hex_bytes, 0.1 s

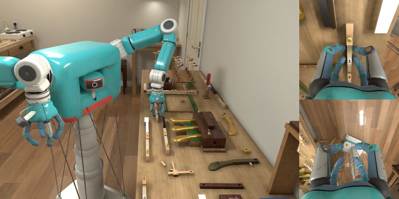R -298 391 573, -1 100 1, -65 -1 76, 42, tips 0 -27 123, 27 0 123, 0 28 123, -27 0 123. L 52 590 1130, 1 100 0, -70 1 -72, 28, tips 0 20 123, 21 0 124, 0 -22 124, -23 0 124. Base. Camera 1460, 1 41 91, 100 -2 0

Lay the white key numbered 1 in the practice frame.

800800800800800800AB9800800800800800800800800800800800800800800800800800800DD48007CE7F37DE8007F68008157F37E48007F4800800800
